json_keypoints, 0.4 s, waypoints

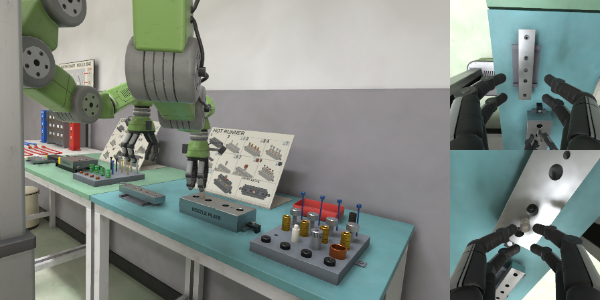R 485 103 65, 0 -2 -100, -85 -53 1, 24, tips 18 -19 147, 18 20 147, -18 16 145, -18 -16 145. L 431 336 129, 0 0 -100, 100 0 0, 60, tips 18 38 147, 18 -38 147, -18 -38 147, -18 38 147. Base. Camera -198 -546 299, 78 62 -12, 63 -78 6
{"right": {"points": [485.2, 104.6, 185.5, 503.8, 114.3, 65.3, 466.8, 91.2, 65.6], "thumb": [18.4, -19.5, 146.6], "index": [18.4, 20.2, 146.9], "middle": [-18.4, 16.2, 145.2], "ring": [-18.4, -16.3, 145.2]}, "left": {"points": [431.0, 336.7, 249.0, 471.3, 336.5, 129.1, 391.4, 336.3, 128.8], "thumb": [18.4, 37.9, 146.9], "index": [18.4, -38.0, 146.5], "middle": [-18.4, -38.0, 146.5], "ring": [-18.4, 38.0, 146.6]}, "base": [0.0, 0.0, 0.000]}

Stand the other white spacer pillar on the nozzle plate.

{"right": {"points": [484.0, 89.1, 215.5, 502.4, 100.3, 95.4, 465.3, 77.1, 95.5], "thumb": [18.4, -19.7, 146.5], "index": [18.4, 19.8, 146.9], "middle": [-18.4, 19.0, 145.9], "ring": [-18.4, -18.8, 145.9]}, "left": {"points": [430.9, 335.8, 248.8, 471.3, 335.9, 128.9, 391.0, 336.0, 128.7], "thumb": [18.4, 38.2, 146.9], "index": [18.4, -37.8, 147.1], "middle": [-18.4, -37.8, 147.1], "ring": [-18.4, 37.6, 147.1]}, "base": [0.0, 0.1, 0.000]}
